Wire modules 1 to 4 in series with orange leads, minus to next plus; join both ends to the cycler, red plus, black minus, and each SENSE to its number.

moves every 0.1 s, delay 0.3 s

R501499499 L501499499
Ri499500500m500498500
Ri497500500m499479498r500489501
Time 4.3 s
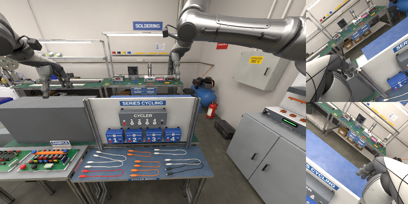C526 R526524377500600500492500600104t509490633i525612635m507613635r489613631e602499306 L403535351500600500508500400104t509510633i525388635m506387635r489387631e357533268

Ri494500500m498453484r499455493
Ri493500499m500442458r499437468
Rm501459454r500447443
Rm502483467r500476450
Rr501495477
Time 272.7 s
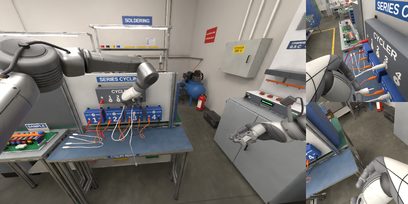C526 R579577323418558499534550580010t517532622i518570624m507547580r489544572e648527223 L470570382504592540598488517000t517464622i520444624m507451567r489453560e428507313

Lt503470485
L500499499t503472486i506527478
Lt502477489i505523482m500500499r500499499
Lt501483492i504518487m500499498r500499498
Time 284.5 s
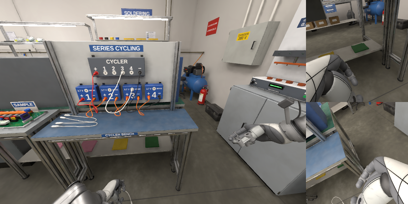C526 R580579323418558499534550580010t517532622i518570624m507547580r489544572e649527225 L461676319542591501503500400012t517469622i518429624m507453580r489457571e374628235

R499518499e500520501 L499519499e499520500
R499519499e500521501 L500519500e500520501
R500519499e500520501 L500519500e500520501
R500518499e500520501 L500518500e500520500
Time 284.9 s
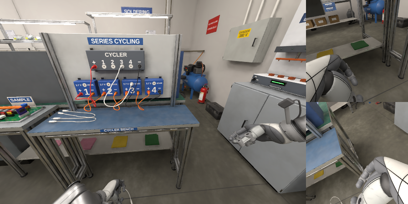C526 R580579323418558499534550580010t517532622i518570624m507547580r489544572e649526225 L461676319542591501503500400012t517469622i518429624m507453580r489457571e374627235

R500515499e500520501 L500516499e499519501
R499511500e500518500 L500512499e498517501
R499507500e500512501 L499507500e499511501
R499503499 L500502500e500504500
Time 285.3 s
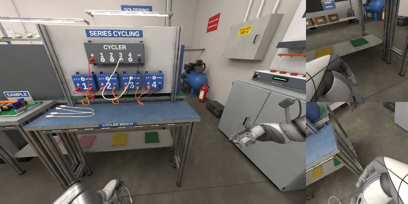C526 R580578323418558499534550580010t517532622i518570624m507547580r489544572e649526225 L461675319542591501503500400012t517469622i518429624m507453580r489457571e374627235

hold
hold
hold
hold
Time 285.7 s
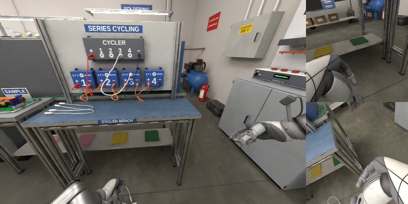C526 R579577323418558499534550580010t517532622i518570624m507547580r489544572e649527225 L461674319542591501503500400012t517469622i518429624m507453580r489457571e374628235

R500500499 L499501500
R500503499e500504501 L499504500e500504500
R500508499e500509501 L500508499e500509500
R499512500e500513501 L500512499e500513500
R499515500e500517501 L500516500e500517501
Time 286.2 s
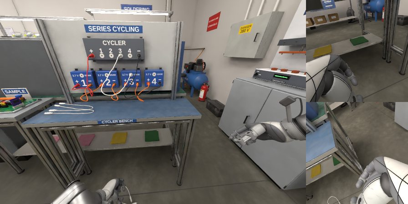C526 R580577323418558499534550580010t517532622i518570624m507547580r489544572e649527225 L460674319542591501503500400012t517469622i518429624m507453580r489457571e374628235

R499519499e500520501 L500520500e500520500
R500523499e500520501 L500523500e501521500
R500524499e500519501 L500524500e501521499
R499521499e500519501 L500521499e500520499
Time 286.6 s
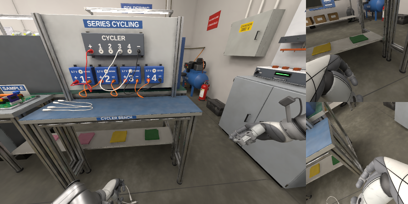C526 R580577323418558499534550580010t517532622i518570624m507547580r489544572e649526225 L461674319542591501503500400012t517469622i518429624m507453580r489457571e374627235

R499520499e500520501 L499521499e500520500
R500520499e500521501 L499520500e500520500
R500519499e500520501 L500519500e500520500
R500518499e500519501 L500519499e500519500
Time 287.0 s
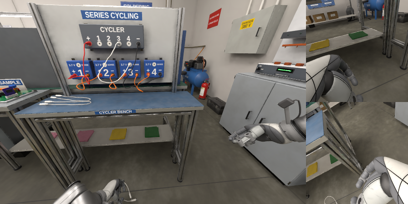C526 R579579323418558499534550580010t517532622i518570624m507547580r489544572e649526225 L461676319542591501503500400012t517469622i518429624m507453580r489457571e374627235

R500518499e500519501 L500519499e500519500
R500518500e500519501 L500518500e500519500
R499518500e500519501 L500518500e500519500
R499518499e500519501 L499518500e499519500
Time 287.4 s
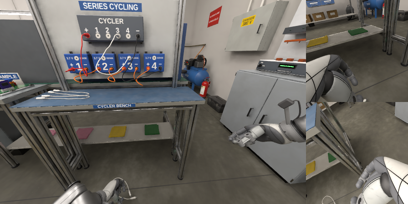C526 R580579323418558499534550580010t517532622i518570624m507547580r489544572e649527225 L461676319542591501503500400012t517469622i518429624m507453580r489457571e374628235

R500517499e500519500 L499518500e499519500
R500517499e500520500 L500518500e500520500
R499519499e500520501 L500519500e500520500
R499519499e500519501 L500519499e500520500
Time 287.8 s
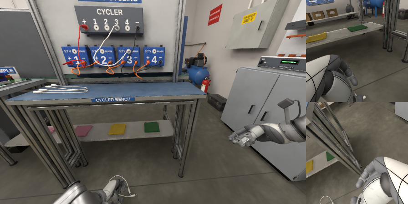C526 R580579323418558499534550580010t517532622i518570624m507547580r489544572e649526225 L461676319542591501503500400012t517469622i518429624m507453580r489457571e374627235

R500519500e500520501 L500520499e500520500
R500518500e500520501 L500519500e500520501
R500519499e500520501 L500519500e500520501
R500519499e500520500 L500519500e500520500
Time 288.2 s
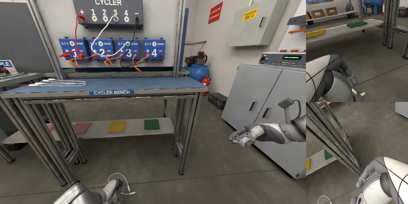C526 R579579323418558499534550580010t517532622i518570624m507547580r489544572e649526225 L461676319542591501503500400012t517469622i518429624m507453580r489457571e374627235

R499520499e500520501 L500520500e500520500
R499518500e500520501 L500519500e500520500
R500519500e500520501 L500519500e500520500
R500519499e500520500 L500519500e500520500
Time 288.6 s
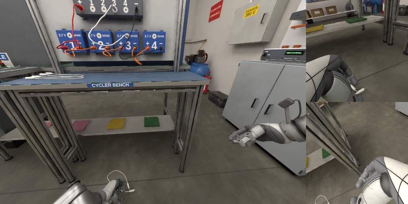C526 R580579323418558499534550580010t517532622i518570624m507547580r489544572e649526225 L461676319542591501503500400012t517469622i518429624m507453580r489457571e374627235

R500519499e500520500 L500519500e499519500
R500518499e500520501 L499518500e499519500
R499515500e500520500 L499516500e499519500
R499511500e500518500 L500511499e499517501
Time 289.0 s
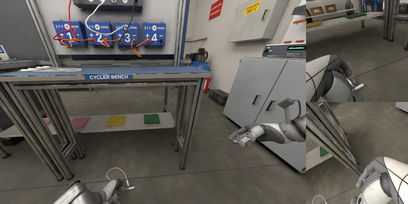C526 R580579323418558499534550580010t517532622i518570624m507547580r489544572e649527225 L461676319542591501503500400012t517469622i518429624m507453580r489457571e374628235

R500506500e500511500 L500507500e499511501
R500502499 Le500504500
L500500500
hold
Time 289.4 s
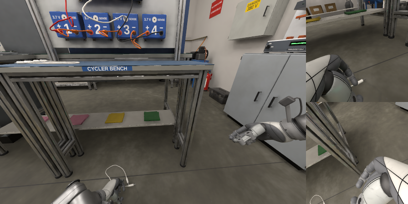C526 R580576323418558499534550580010t517532622i518570624m507547580r489544572e649527225 L460674319542591501503499400012t517469622i518429624m507453580r489457571e374628235

hold
hold
L501508517501499500500
L503517534501497500500
L503524539500497500500
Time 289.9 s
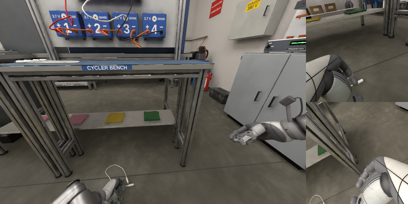C526 R580577323418558499534550580010t517532622i518570624m507547580r489544572e649527225 L461674319542591501503500400012t517469622i518429624m507453580r489457571e374628235

L502528536500497500500
L501530530501496500500
L502529522501497500500
L503524512
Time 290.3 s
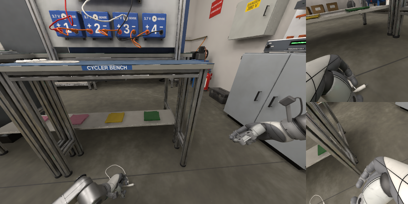C526 R580577323418558499534550580010t517532622i518570624m507547580r489544572e649527225 L462681331542591502506500400012t517469622i518429624m507453580r489457571e379631243

L504519505
L504515501
L502511500
L500509499500499500500
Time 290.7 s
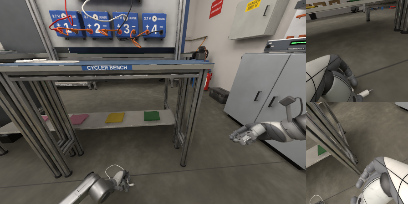C526 R580577323418558499534550580010t517532622i518570624m507547580r489544572e649527225 L462693341542591504509500400012t517469622i518429624m507453580r489457571e385634249

L500508499e506505496
L500504500
L500502500t500499500
Lt500497500i500502500
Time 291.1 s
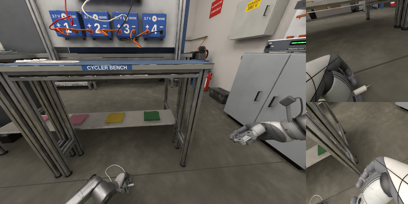C526 R580577323418558499534550580010t517532622i518570624m507547580r489544572e649527225 L463698341542591504510500401012t517469622i518429624m507453580r489457571e388636249

Lt501493499i501506498m500500497r500499498
Lt501489497i502511496r500500497
Lt501490497m500500496r500500497
Lt500493498i501507498m500500497r500500497
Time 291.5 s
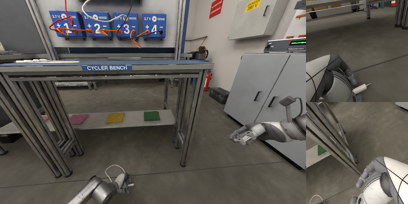C526 R580577323418558499534550580010t517532622i518570624m507547580r489544572e649527225 L463699341542591505510500401010t517468622i518430623m507453580r489457571e388637248

Lt500496500i500503500m500500497r500500497
L500500500t500499501i500501501m500500497r500500497
Lt500500501i500500501m500500497r500499497
Lt499499500i500501500m500500497r500499497
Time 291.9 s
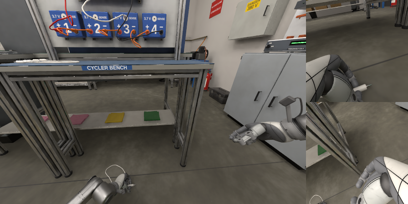C526 R580577323418558499534550580010t517532622i518570624m507547580r489544572e649527225 L464700341542591504510500401000t518461620i519438621m507453575r489456567e389637248

L500501500t499498500i500503499m500500497r500499497
Lt500497499m500500497
Lt500496499i501504498m500499497r500499498
Lt500494498i501505497
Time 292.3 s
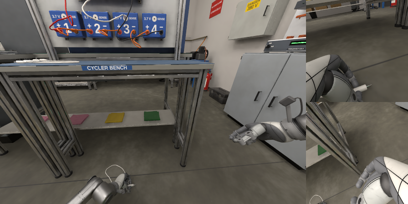C526 R580577323418558499534550580010t517532622i518570624m507547580r489544572e649527225 L463700341542591505510500401000t518461621i519437622m507453571r489455563e389637248

L500500500t500494499i501505498r500498499
L500498500t500493499i501506498
L500495500t500493498
L500493500t500494498i501506498
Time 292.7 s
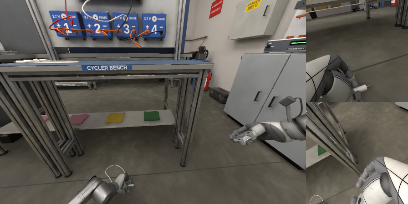C526 R580577323418558499534550580010t517532622i518570624m507547580r489544572e649527225 L463700341542591504510500401000t518461621i519438621m507452568r489454561e389637248

L500491500t500497499i501503499
L501489499t499498500i500502500r500501501
L501481495500501500500t500498500m500500501
L500473489500503500500i500503499
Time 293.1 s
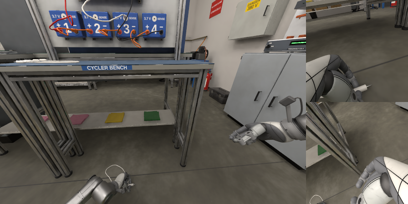C526 R580577323418558499534550580010t517532622i518570624m507547580r489544572e649527225 L463698341542591504510500401000t518460621i519438622m507452568r489453560e388637248

L500468483500504500500t500496499i501505498m500500502r500500501
L500466477500504500500t500495499m500500501
L499467473500503500500t500494498i501506497m500500499r500500499e484491486
L499469472500503499500t500493498i501507497e485492484
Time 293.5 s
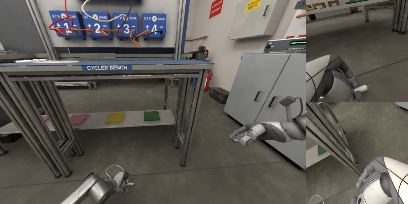C526 R580577323418558499534550580010t517532622i518570624m507547580r489544572e649527225 L464687336542591503507500400000t518461622i519438623m507452569r489454561e383633247

L499473473499503499500t500493497i501508496e486491486
L499477475499502500500t500492497
L500486484t500492497
L500495495500501500500t500491497i501509496
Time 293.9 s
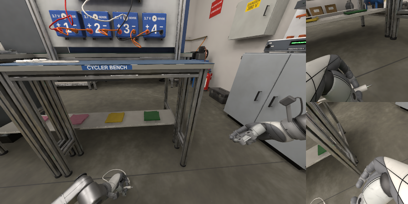C526 R580577323418558499534550580010t517532622i518570624m507547580r489544572e649527225 L463674326542591502503501400000t518460622i519438623m507452569r489454561e378630242

Lt500493498i501507497m500500499
L500500500t500496499i501504498
Lt500497499i501503499m500500501
Lt500497499r500500501
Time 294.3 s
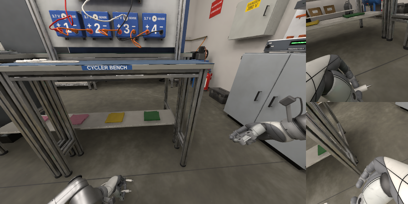C526 R580577323418558499534550580010t517532622i518570624m507547580r489544572e649527225 L463669321542591501502501400000t518460622i519439623m507452568r489454561e375628238

R500497500 L500497500t500496499m500500502
R500493500e500494501 L500493500t500496499i500504498r500500502e499493501
R499488499e500488501 L500488500e500487500
R499484499e500483501 L500484500e500483499
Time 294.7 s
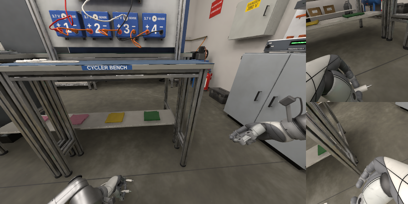C526 R580577323418558499534550580010t517532622i518570624m507547580r489544572e649527225 L463669320542591501502500400000t518461622i519438623m507452569r489454561e374628239

R500480499e500480501 L500481500e500481500
R500477500e500479500 L499478500e500479500
R500473500e500479500 L499474500e499478501
R499474499e500480500 L500475499e499478502
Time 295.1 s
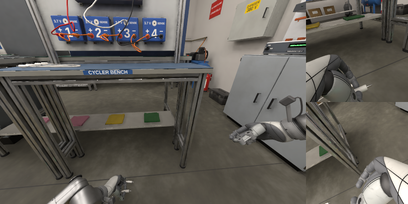C526 R579577323418558499534550580010t517532622i518570624m507547580r489544572e649528225 L463669321542591501502500400000t518461622i519438623m507452570r489454563e374629239

R499477499e500480500 L500477500e500479501
R500480500e500479501 L500479500e500480500
R500479500e500480501 L500480500e500480500
R499478499e500480500 L500479500e500480500
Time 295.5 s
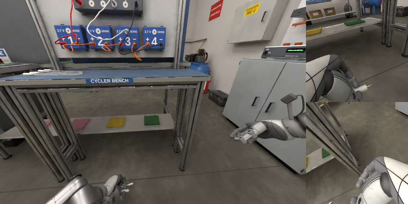C526 R579575323418558499534550580010t517532622i518570624m507547580r489544572e649528224 L463668320542591501501500400000t518461622i519438623m507452570r489454563e374628239

R499479499e500480500 L500480500e500480500
R500479499e500480501 L500479500e500479500
R500480499e500479501 L500479500e500479500
R500479500e500478501 L500479499e500479500
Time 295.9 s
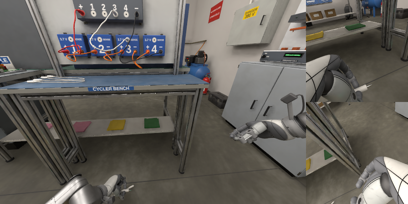C526 R579575323418558499534550580010t517532622i518570624m507547580r489544572e649527224 L463668321542591501502500400000t518461622i519438623m507452570r489454563e374627239

R499479500e500479501 L500480499e500480500
R499478499e500480501 L499479500e500480500
R500479499e500480500 L499479500e500480500
R500478499e500480501 L500479500e500480500
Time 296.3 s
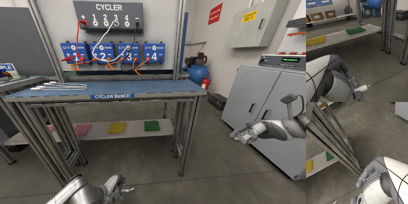C526 R580575323418558499534550580010t517532622i518570624m507547580r489544572e649528224 L463668320542591501502500400000t518461622i519438623m507452570r489454563e374628239

R499480499e500480501 L500480499e500480500
R499480499e500480501 L500479500e500480500
R500479499e500480501 L500479500e500480500
R500479500e500480501 L500480500e500480500
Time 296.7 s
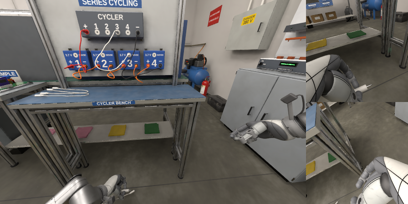C526 R580575323418558499534550580010t517532622i518570624m507547580r489544572e649528224 L463668321542591501502500400000t518461622i519438623m507452570r489454563e374628239

R500479500e500480501 L500480499e500480500
R499479499e500480501 L500479499e500480500
R499479499e500480501 L499480500e500480500
R499479499e500480501 L499480500e500480500
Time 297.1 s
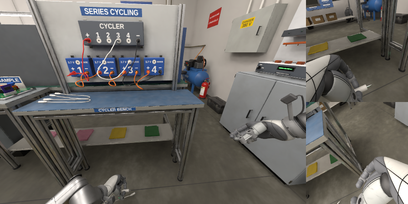C526 R580575323418558499534550580010t517532622i518570624m507547580r489544572e649528224 L463668321542591501502500400000t518461622i519438623m507452570r489454563e374628239

R500479499e500480501 L500479500e500480500
R500481499e500480501 L500481499e501480500
R500485499e500479502 L500485499t500496499i501504499m500500501e501481498
R499490499e500485502 L500490500t499497499e501486499
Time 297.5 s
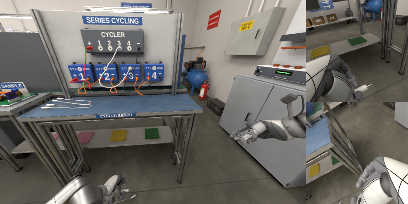C526 R579575323418558499534550580010t517532622i518570624m507547580r489544572e649528224 L463668321542591501502500400000t518461622i519438623m507452570r489454563e374628239

R499494499e500493502 L500494500t500496499e500494500
Lt499496499i500505498e500499500
Lt499496499
Lt500495498i501505498
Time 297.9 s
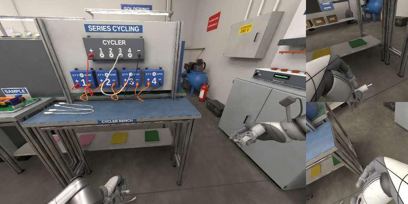C526 R580577323418558499534550580010t517532622i518570624m507547580r489544572e649527225 L463670321542591501502500400000t518460622i519439623m507452570r489454563e374628239

Lt500495498
Lt500495498
Lt500495499
Lt499495499
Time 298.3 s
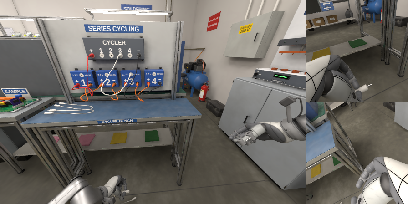C526 R580577323418558499534550580010t517532622i518570624m507547580r489544572e649527224 L463670321542591501502500400000t518460622i519439623m507452571r489454563e374628239

R500496500 L499496499t499495499
R500492500e500495501 L499492499t499496498e500494500
R499488499e500489501 L500488500t499496498e500488500
R499484499e500483501 L500484500t499496498e501484500
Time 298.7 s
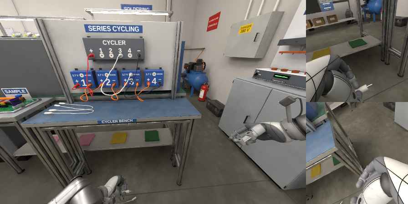C526 R580577323418558499534550580010t517532622i518570624m507547580r489544572e649527224 L463669320542591501502500400000t518460623i519439623m507452571r489454563e374628239

R499480499e500481501 L500481500t499495498e500481500
R500476499e500479501 L500477499t500495499e499479501
R500473499e500479500 L500473499t500495499e498478502
R499476499e500480501 L499476500t500495498e499479502
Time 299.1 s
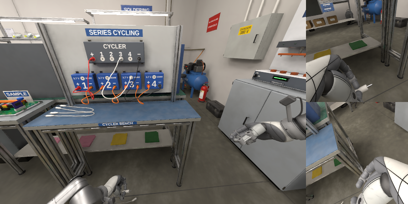C526 R580577323418558499534550580010t517532622i518570624m507547580r489544572e649527224 L463669321542591501502500400000t518460623i520439623m507452571r489454563e374628239

R499479499e500481501 L499479500t500496498e500480501
R499480499e500481501 L500480500t500496498e500480500
R500479499e500480501 L500479499e500480500
R500478499e500479501 L500479499e500480500
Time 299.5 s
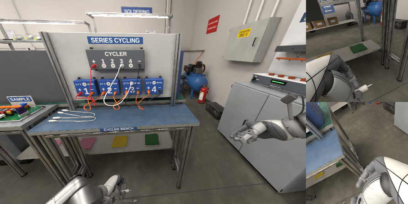C526 R580575323418558499534550580010t517532622i518570624m507547580r489544572e649528224 L463668321542591501502500400000t518460623i520439623m507452571r489454563e374628239

R499479499e500480501 L499480499e500480500
R499480499e500480501 L499481500e500480500
R499479499e500480501 L500479500e500480501
R499479499e500480501 L500479499e500480501
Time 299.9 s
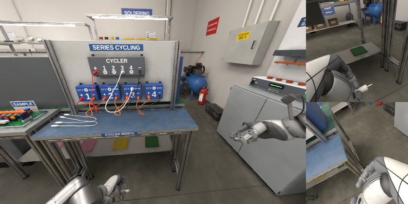C526 R580575323418558499534550580010t517532622i518570624m507547580r489544572e649528224 L463668320542591501502500400000t518460623i520440623m507452571r489454563e374628239

R500480499e500480501 L500480499e500481500
R500481499e500481501 L500481500e501481500
R499479499e500480501 L500479500e500480500
R499479499e500480501 L499479499e500480500
